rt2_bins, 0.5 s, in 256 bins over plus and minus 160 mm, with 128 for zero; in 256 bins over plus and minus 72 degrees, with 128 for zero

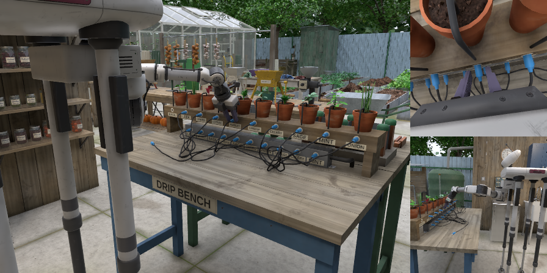R 846 72 143, 50 1 -87, 2 -100 0, 31. Base. Camera -272 -782 438, 71 65 -26, 67 -74 -1

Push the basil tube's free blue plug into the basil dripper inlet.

0 98 146 146 128 128 137 182 128 128 128
